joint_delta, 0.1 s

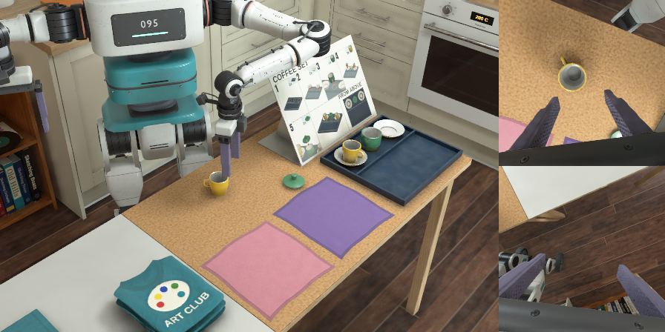R joints 104 80 -82 117 -78 108 -141, 353 -380 1074, 0 0 -100, 0 -100 0, 128. L joints 85 45 -99 117 81 -81 -48, 387 171 885, 0 1 -100, -86 51 0, 80. Torso joints 393. Base. Camera 1737 -157 1931, -77 22 -61, 27 96 1

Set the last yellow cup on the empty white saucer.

R500500500500501500501500 L481448502491486505555500 B500500500
